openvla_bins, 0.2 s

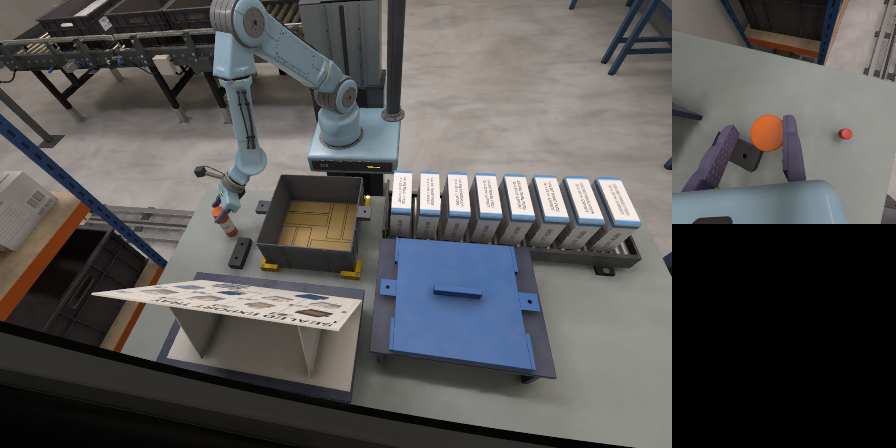R -363 -56 951, -65 63 42, -35 -74 58, 55. Base. Camera 813, -12 -58 -80

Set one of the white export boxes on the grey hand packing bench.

127 123 121 128 128 128 196 128 128 128
